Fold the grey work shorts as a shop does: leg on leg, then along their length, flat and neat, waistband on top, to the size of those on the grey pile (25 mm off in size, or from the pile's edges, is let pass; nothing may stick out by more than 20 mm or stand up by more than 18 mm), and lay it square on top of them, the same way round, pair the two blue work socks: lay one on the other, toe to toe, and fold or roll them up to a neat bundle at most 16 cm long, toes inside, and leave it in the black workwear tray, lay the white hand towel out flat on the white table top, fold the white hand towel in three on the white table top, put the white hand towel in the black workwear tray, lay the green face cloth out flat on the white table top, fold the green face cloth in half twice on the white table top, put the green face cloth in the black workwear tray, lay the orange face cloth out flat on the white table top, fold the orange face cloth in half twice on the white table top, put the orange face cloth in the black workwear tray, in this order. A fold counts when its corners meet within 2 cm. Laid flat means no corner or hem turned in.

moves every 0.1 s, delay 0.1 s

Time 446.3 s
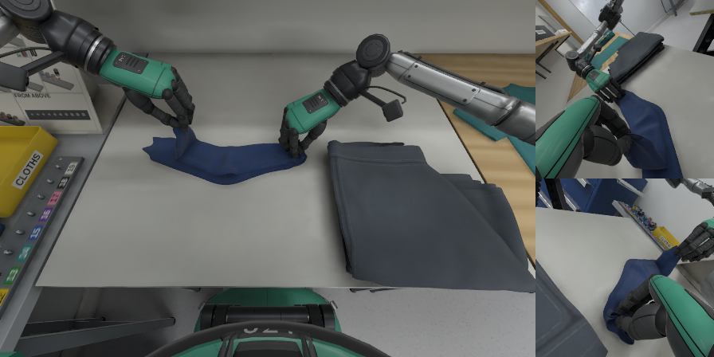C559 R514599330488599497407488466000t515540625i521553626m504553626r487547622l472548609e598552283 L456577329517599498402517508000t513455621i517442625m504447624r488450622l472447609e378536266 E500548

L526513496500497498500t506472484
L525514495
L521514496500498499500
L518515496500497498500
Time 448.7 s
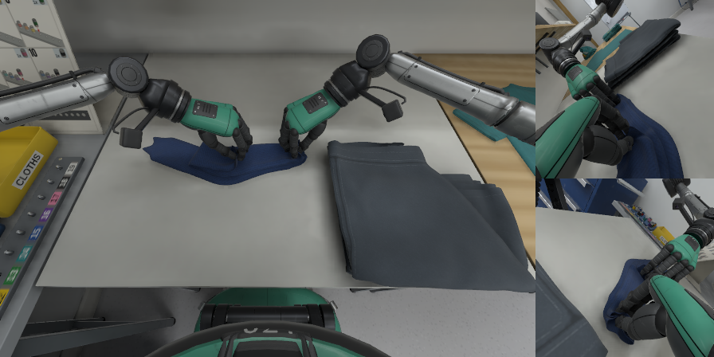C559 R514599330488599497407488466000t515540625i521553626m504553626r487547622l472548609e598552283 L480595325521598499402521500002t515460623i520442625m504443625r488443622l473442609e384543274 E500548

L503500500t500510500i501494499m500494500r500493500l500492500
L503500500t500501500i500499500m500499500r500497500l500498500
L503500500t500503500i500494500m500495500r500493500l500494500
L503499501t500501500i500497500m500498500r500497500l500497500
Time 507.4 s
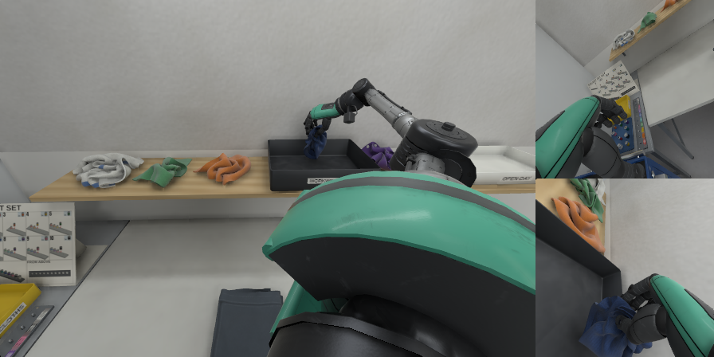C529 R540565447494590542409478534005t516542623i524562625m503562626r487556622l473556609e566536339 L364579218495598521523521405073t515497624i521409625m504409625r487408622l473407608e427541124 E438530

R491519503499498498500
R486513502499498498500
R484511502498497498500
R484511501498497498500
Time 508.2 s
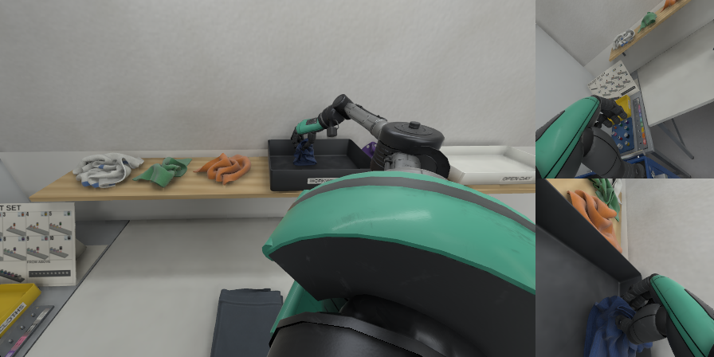C530 R529578449497593537405486529005t516542623i524562625m503561626r487556622l473556609e559538344 L364579218495598521523521405073t515497624i521409625m504409625r487408622l473407608e427540124 E438530

R490512501497498497500
R493509500498499498500
R496508500498499499500
R496508501498499498500
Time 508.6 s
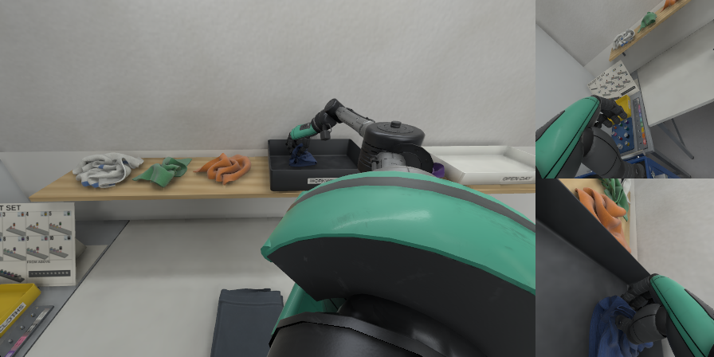C530 R526583450499594533404490527005t517542623i524562625m503561626r487556622l473556609e553539347 L364579218495598521523521405073t515497624i521409625m504409625r487408622l473407608e427540124 E438530

R496509501498499498500
R496508501498499498500
R497505500
hold
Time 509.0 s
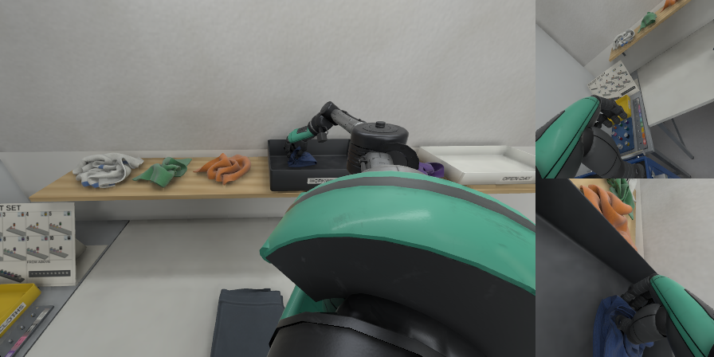C530 R524587450501595530404493526005t517542623i524562625m503561626r487556622l473556609e548539349 L364579218495598521523521405073t515497624i521409625m504409625r487408622l473407608e427540124 E438530

hold
hold
R500499500t503529484i496480492m501488495
R498500501t502525488i496482494m501490496
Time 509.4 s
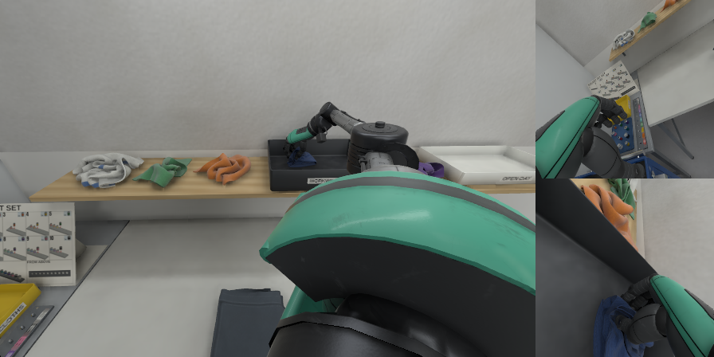C529 R524587450502595530404493526005t517542623i524562625m503561626r487556622l473556609e548539350 L364579218495598521523521405073t515497624i521409625m504409625r487408622l473407608e427540124 E438530

Rt501518492i497486495m501492497r500500499l500502500
R498500501t500503499i500493498m501497499r500504500l500505500
R498500500t499491501i501500499m501501499r500507500l500508500
R498500500i501499500m501500500r500505500l500506500
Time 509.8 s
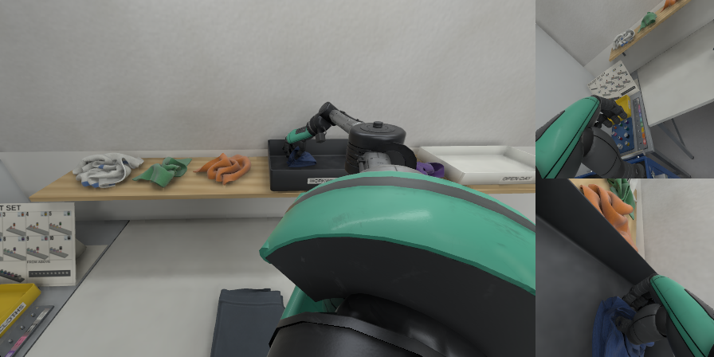C530 R523587450502595530404493526007t515539623i521562626m504561626r487558622l473559609e548540350 L364579218495598521523521405073t515497624i521409625m504409625r487408622l473407608e427540124 E438530

R499500500t500488501i500504500m500505500r500507500l500507500
R498500501t500492501i500503500m500503500r500503500l500503500
R498500501t500492501i500505500m500506500r500505500l500506500
R497500500t500498500i500502500m500502500r500502500l500502500
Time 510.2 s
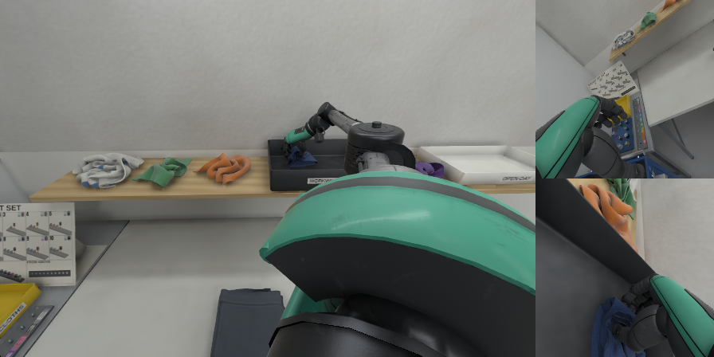C529 R522587451502595530404493526023t515527625i521564625m504565625r487565622l472567610e547540350 L364579218495598521523521405073t515497624i521409625m504409625r487408622l473407608e427540124 E438530

R497500500t500497500i500505500m500504500r500505500l500505500
R498500501t500500499i500502500m500501500r500502500l500502500
R498500501t500496500i500505500m500505500r500505500l500505500
R497499500t500499500i500502500m500502500r500502500l500502500
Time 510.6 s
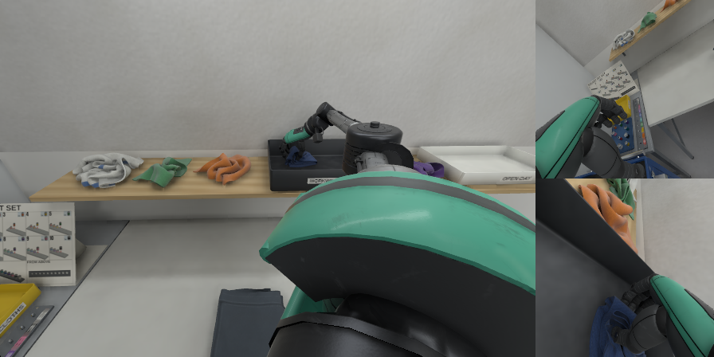C529 R521587451502595530404493526029t515525624i521569625m504568625r487569622l472571610e546540350 L364579218495598521523521405073t515497624i521409625m504409625r487408622l473407608e427540124 E438530

R497499500t500495500i500505500m500505500r500505500l500505500
R498500501t500498500i500502500m500502500r500502500l500502500
R498500501t500495500i500505500m500505500r500505500l500505500
R498498500t501498500i500502500m500502500r500502500l500502500
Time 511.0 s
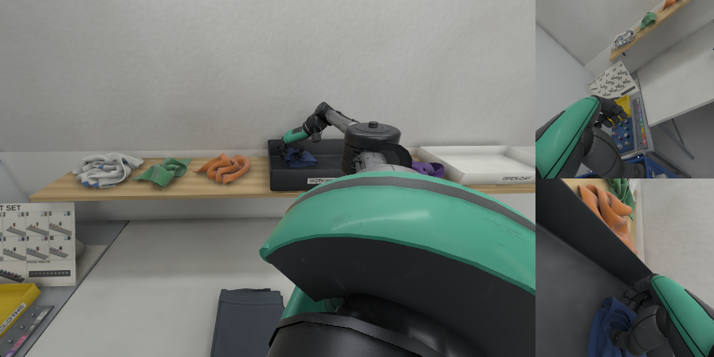C530 R520587451501595530404493526037t514521624i521573625m504573625r487573622l472575610e546540350 L364579218495598521523521405073t515497624i521409625m504409625r487408622l473407608e427540124 E438530

R498491499t501496500i500503500m500503500r500503500l500504500
R499483498t500498500l500502500
R499479497t500498500i500502500m500502500r500502500
R499478496500501500500t500498500i500502500m500502500r500502500l500502500
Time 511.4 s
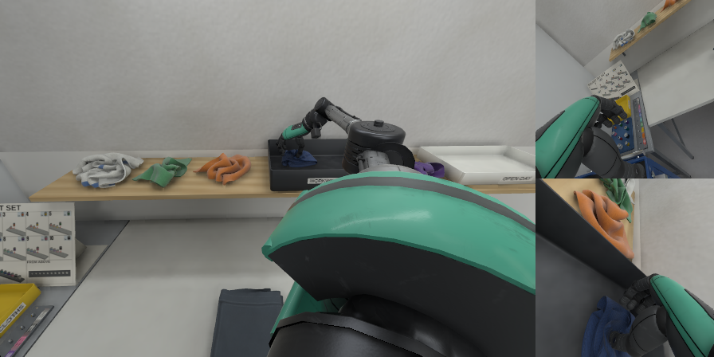C530 R519583450502595530404493526044t515517624i521576625m504576626r487577622l472579610e547539350 L364579218495598521523521405073t515497624i521409625m504409625r487408622l473407608e427540124 E438530

R502475493500504502500
R506472491500507504500t500498500i500502500m500502500r500502500
R508470490500509505500
R508470490500509506500l500501500
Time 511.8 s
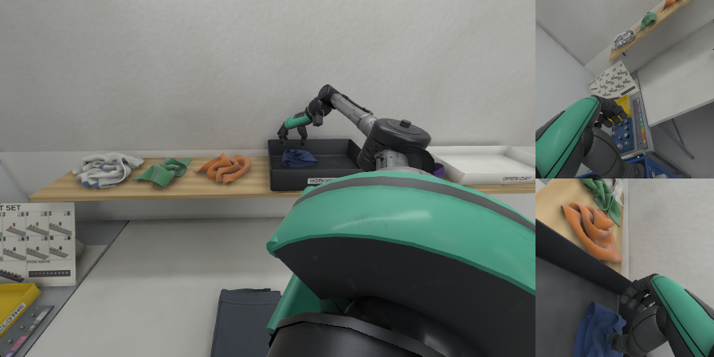C530 R520571447500595530406490533048t515515624i521578625m504578626r487579622l472581610e554538347 L364579218495598521523521405073t515497624i521409625m504409625r487408622l473407608e427540124 E438530

R508470490500509506500t500499500r500501500
R507472491500508505500
R504483494500505503500
R501494498
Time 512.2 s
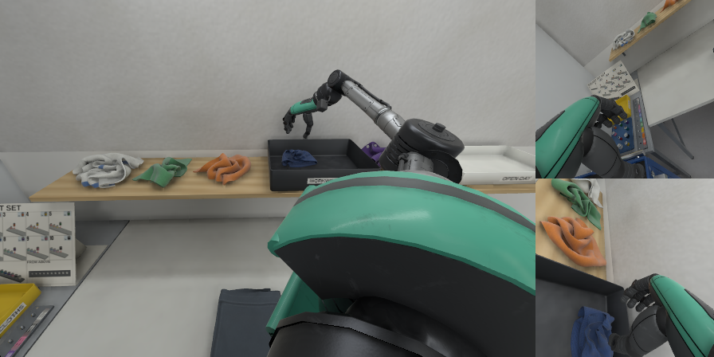C529 R524559443497595531412483544049t515515624i521579625m504579626r487580622l472582610e563537342 L364579218495598521523521405073t515497624i521409625m504409625r487408622l473407608e427541124 E438530

hold
hold
hold
hold
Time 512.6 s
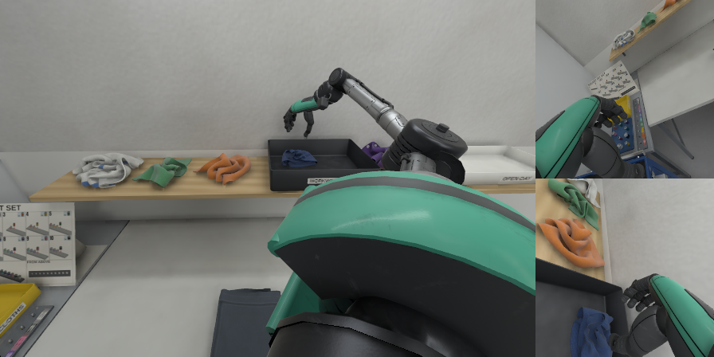C530 R524559443497595531412482545050t515514624i521579625m504579626r487580622l472582610e564537341 L364579218495598521523521405073t515497624i521409625m504409625r487408622l473407608e427540124 E438530

R488496488499503501500
R475493475497505502500e516504489
R470492470497506503500e516503487
R470491471497506503500
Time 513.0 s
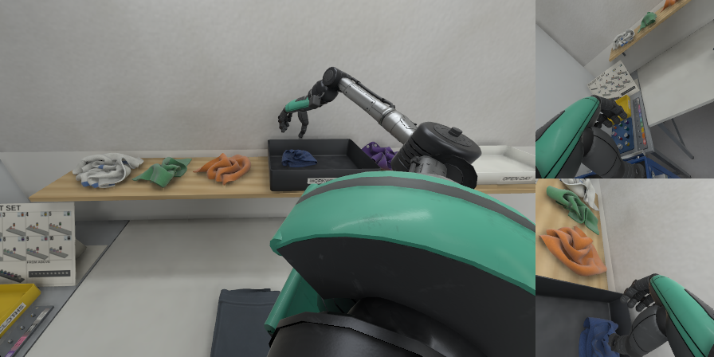C530 R517557436496596529415482550050t515514624i521579625m504579626r487580622l472582610e567538338 L364579218495598521523521405073t515497624i521409625m504409625r487408622l473407608e427541124 E438530

R470492471497506503500
R470492471497506503500
R470492472497506503500
R470492472497506503500
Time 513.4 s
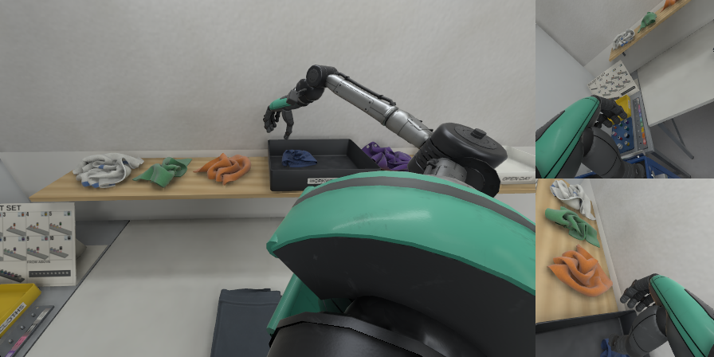C529 R504553424495597525421480558050t515514624i521579625m504579626r487580622l472582610e572537334 L364579218495598521523521405073t515497624i521409625m504409625r487408622l473407608e427541124 E438530

R468494471497505503500
R466497469497505502500
R465498469497505502500
R464498469497505502500e493501507
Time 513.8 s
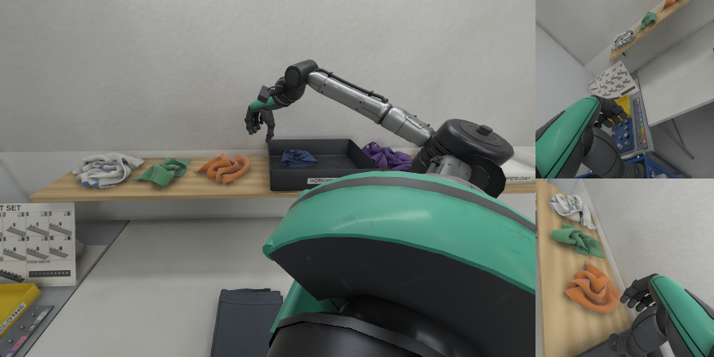C529 R489551410493597522427480565050t515514624i521579625m504579626r487580622l472582610e573535333 L364579218495598521523521405073t515497624i521409625m504409625r487408622l473407608e427541124 E438530

R464498470497505502500
R464498470497505502500
R465498470497505501500
R465498469497505501500
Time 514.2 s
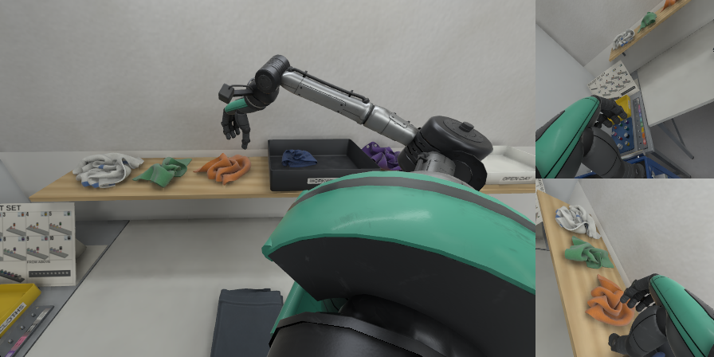C530 R474550397492598519433481572050t515514624i521579625m504579626r487580622l472582610e569535337 L364579218495598521523521405073t515497624i521409625m504409625r487408622l473407608e427541124 E438530

R464498469497505502500
R464498470498505502500
R464498470498505502500
R467498472497505501500
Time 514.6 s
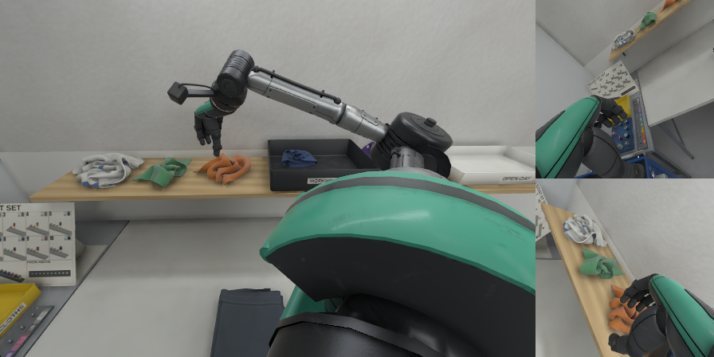C529 R458550383491598516439482577050t515514624i521579625m504579626r487580622l472582610e559535344 L364579218495598521523521405073t515497624i521409625m504409625r487408622l473407608e427540124 E438530

R480499482
R493499494
hold
R502500500500500501500
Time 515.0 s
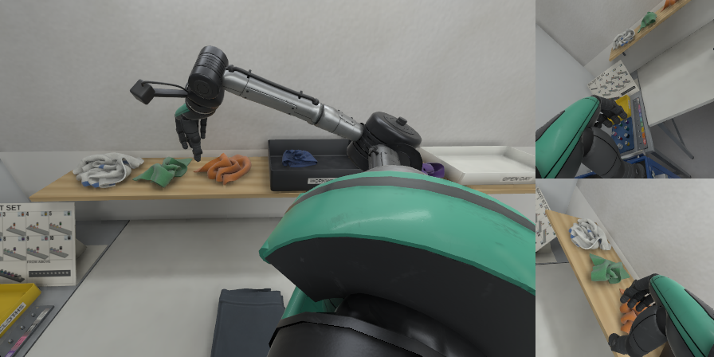C529 R451549377491599514442483580050t515514624i521579625m504579626r487580622l472582610e550536349 L364579218495598521523521405073t515497624i521409625m504409625r487408622l473407608e427540124 E438530

R501500500
hold
hold
hold
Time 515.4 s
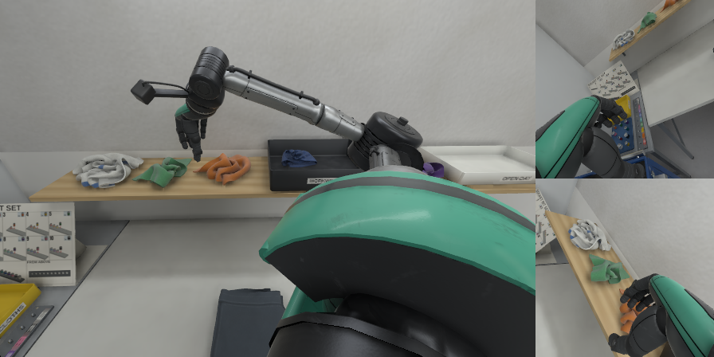C530 R451549377490598514442483580050t515514624i521579625m504579626r487580622l472582610e550536348 L364579218495598521523521405073t515497624i521409625m504409625r487408622l473407608e427540124 E438530

hold
R500500501
hold
hold
hold
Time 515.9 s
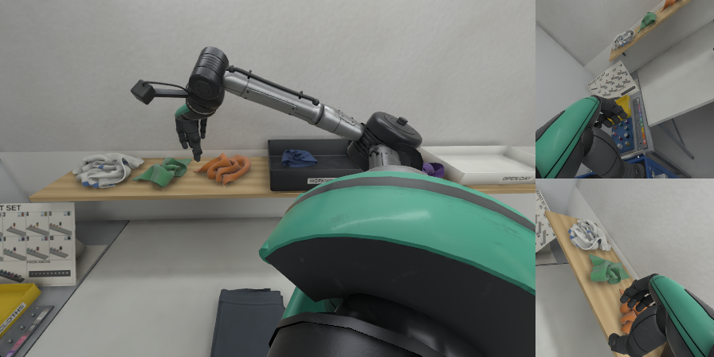C530 R451549377490599514442483580050t515514624i521579625m504579626r487580622l472582610e550536349 L364579218495598521523521405073t515497624i521409625m504409625r487408622l473407608e427540124 E438530

E507500
E528501
E560502
E593503
E621504
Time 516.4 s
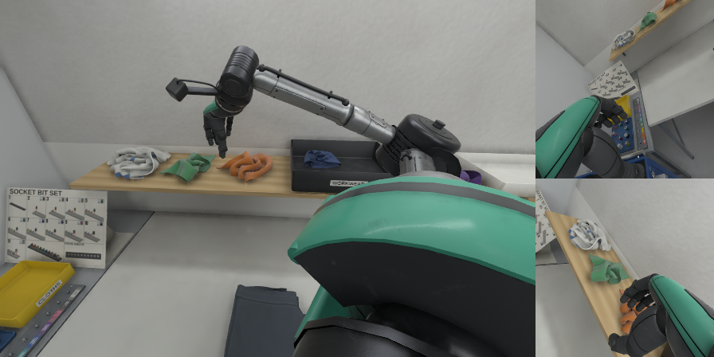C530 R473549383492599515455483588050t515514624i521579625m504579626r487580622l472582610e567536339 L363579238498598521509521403073t515497624i521409625m504409625r487408622l473407608e412540136 E447530

E638504
E642504
E633504
E611504
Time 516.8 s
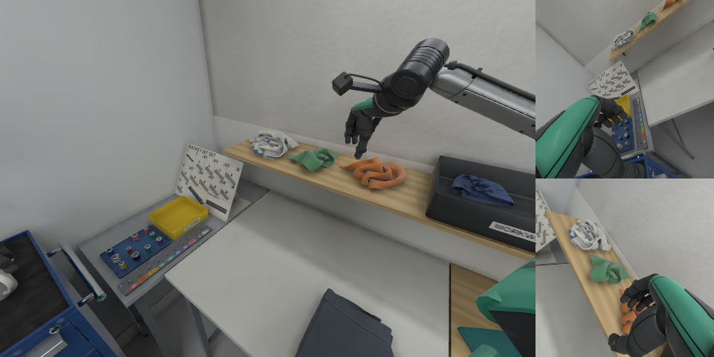C531 R560549371502599517511483598050t515514624i521579625m504579626r487580622l472582610e615536283 L389578311510598519454521414073t515497624i521409625m504409625r487408622l473407608e373540199 E480531

E579503
hold
hold
hold
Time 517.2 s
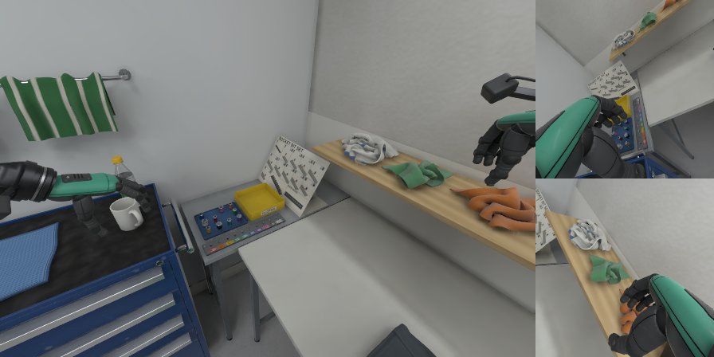C531 R603549343507599516542483589050t515514624i521579625m504579626r487580622l472582610e626535242 L421578342516598515428521434073t515497624i521409625m504409625r487408622l473407608e369540242 E499532

hold
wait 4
R499500500
R499500501500499500500 B500500498
R498500502 B501501497
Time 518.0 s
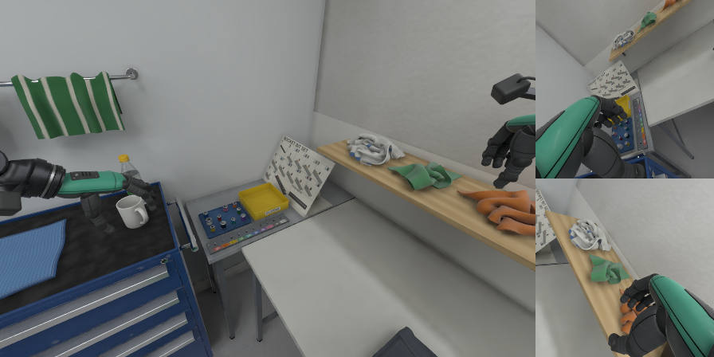C532 R604549342507599516543483589050t515514624i521579625m504579626r487580622l472582610e626535240 L422578343516598514427521435073t515497624i521409625m504409625r487408622l473407608e369540243 E500532

R498500502 B501501496
R497500503500499500500 B501501495
R496500504 B501502493
R496500504500498500500 B502502492
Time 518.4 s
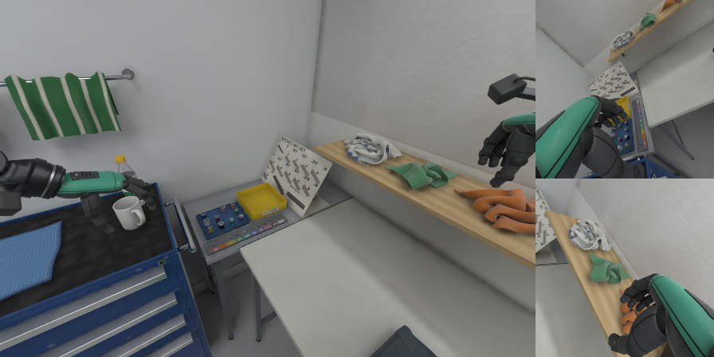C532 R603549343507599516542483589050t515514624i521579625m504579626r487580622l472582610e626535241 L422578343516598514427521435073t515497624i521409625m504409625r487408622l473407608e370540243 E500532

R495499504500498500500 B502502492
R495499505500498500500 B502503491
R495500506500498500500 B502503489
R493500506500498500500 B503503488
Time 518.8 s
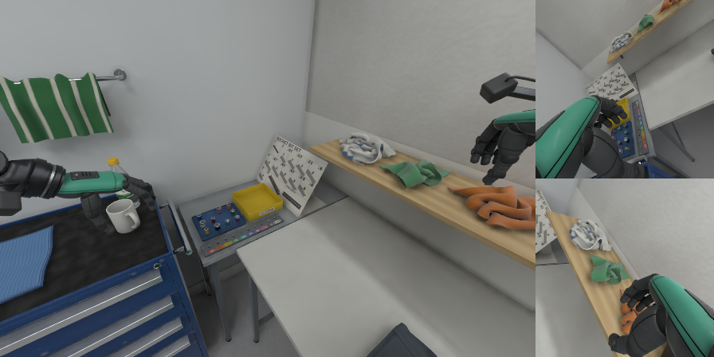C532 R601549345507599516539483590050t515514624i521579625m504579626r487580622l472582610e625536244 L422578343516598514427521435073t515497624i521409625m504409625r487408622l473407608e369540242 E500532

R493500506500497500500 B503503488
R493500507500497500500 B503503487
R492500507500497500500 B503503485
R492500507500497500500 B503504484
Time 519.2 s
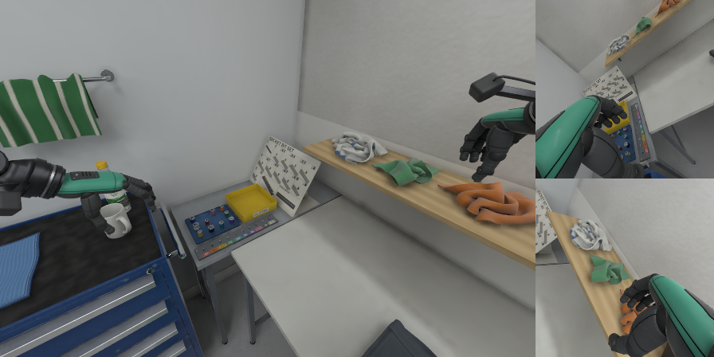C532 R598549348506599516535483592050t515514624i521579625m504579626r487580622l472582610e625536247 L422578343516598514427521435073t515497624i521409625m504409625r487408622l473407608e370540242 E500532

R491500508500497500500 B503504484
R489499508500497500500 B504505483
R489499508500496500500 B504505482
R489500509500496500500 B504505482
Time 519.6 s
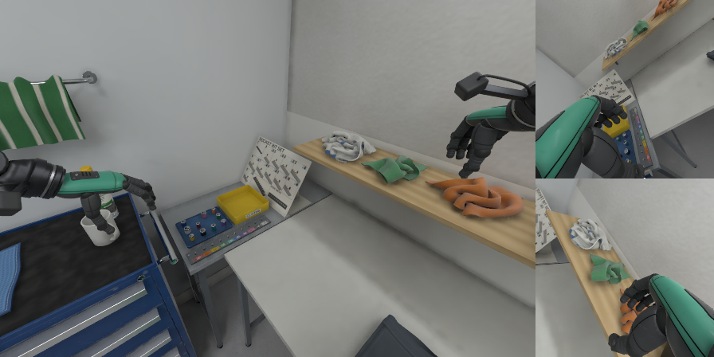C531 R593549351505599516531483594050t515514624i521579625m504579626r487580622l472582610e624537252 L422578343516598514427521435073t515497624i521409625m504409625r487408622l473407608e370540242 E500532

R489500509500496500500 B504505481
R489500508501496500500 B505505480
R487500508501496500500 B505505479
R487500509500496500500e497498510 Le499500500 B505505479
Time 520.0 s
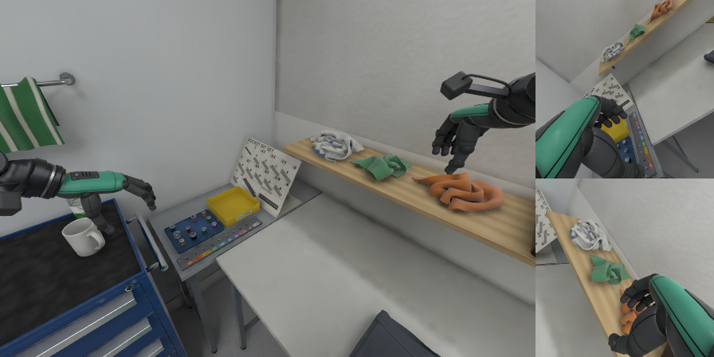C531 R588549355505598517525483595050t515514624i521579625m504579626r487580622l472582610e623537256 L422578343516598514427521435073t515497624i521409625m504409625r487408622l473407608e370540242 E500532

R486500509500495500500 B505505478
R486499509500495500500 B505506477
R486500509500496501500 B505506477
R485499508500496501500 B505506477
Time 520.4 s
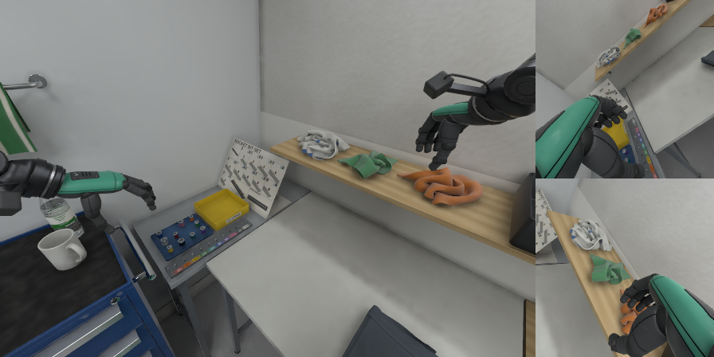C532 R582549359503599516518483597050t515514624i521579625m504579626r487580622l472582610e621537261 L422578343516598514427521435073t515497624i521409625m504409625r487408622l473407608e370540242 E500532

R484499508500495500500 B505506476
R485500509501495500500 B505506476
R484500508501495500500 B505506476
R484500508500495500500 B505506476
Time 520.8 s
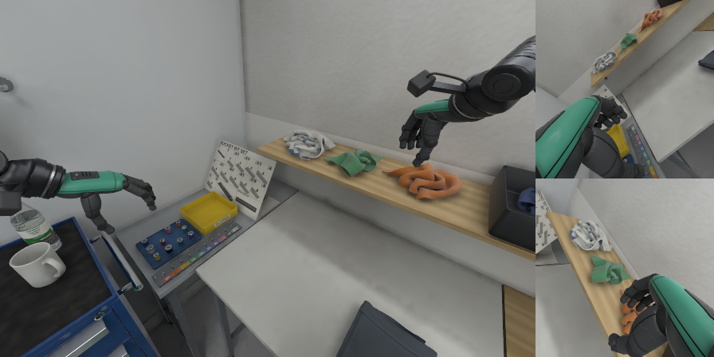C532 R575549363502598517511483598050t515514624i521579625m504579626r487580622l472582610e619537266 L422578343516598514427521435073t515497624i521409625m504409625r487408622l473407608e370540242 E500532

R484499507500495500500 B506506475
R483499507500495500500 B506506475
R483500508500495500500 B505506475
R483500507500495500500 B505506475
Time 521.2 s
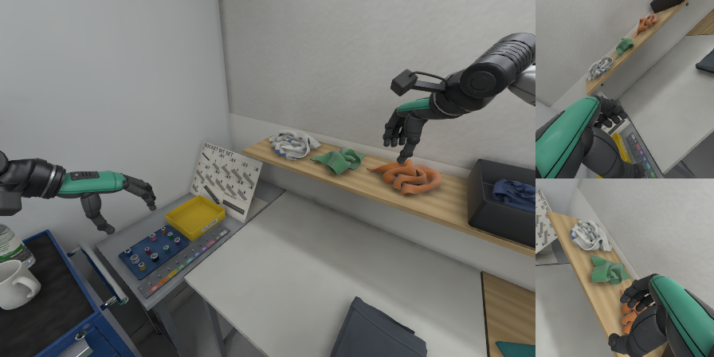C532 R568549366501599517504483598050t515514624i521579625m504579626r487580622l472582610e616538271 L422578343516598514427521435073t515497624i521409625m504409625r487408622l473407608e370540242 E500532

R483500505500495500500 B506507475
R483500506500495500500 B506507475
R482500507500495500500 B505506475
R482500506501495500500e495497508 B505506475
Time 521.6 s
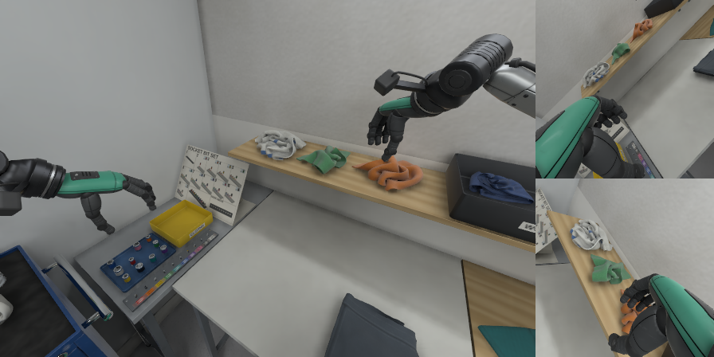C531 R560549369500599516496484599050t515514624i521579625m504579626r487580622l472582610e613538277 L422578343516598514427521435073t515497624i521409625m504409625r487408622l473407608e370540242 E500532

R484499504501495501500 B506506476
R484499504500495501500 B506506476
R483500504500495500500 B505506476
R483500504500495500500 B505506476
